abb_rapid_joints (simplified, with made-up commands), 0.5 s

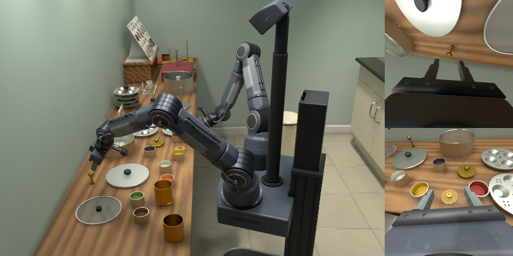R joints 40 27 10 134 118 37 -3, 450 -236 70, 76 42 -50, 49 -87 0, 76. L joints 6 41 6 78 -14 32 10, 665 201 126, 50 -23 -84, -5 96 -28, 48. Torso joints 469. Base. Camera -226 1360 949, 33 -84 -43, -93 -35 -3
T_ROB_R: MoveAbsJ [40.1,26.9,10.0,133.7,117.7,37.0,-3.1], v10, fine, tool0;
T_ROB_R: g_MoveTo 76.0;
T_ROB_L: MoveAbsJ [5.5,40.6,6.2,78.5,-14.2,31.8,9.9], v10, fine, tool0;
T_ROB_L: g_MoveTo 47.7;
Set_torso [468.5];
Set_base [0.0,0.0,0.0];

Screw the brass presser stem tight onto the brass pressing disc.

T_ROB_R: MoveAbsJ [40.2,26.8,10.0,133.8,117.5,37.1,-3.0], v10, fine, tool0;
T_ROB_L: MoveAbsJ [0.7,56.1,4.9,57.7,-23.8,46.5,-4.8], v200, fine, tool0;
Set_base [0.2,-0.2,0.0];
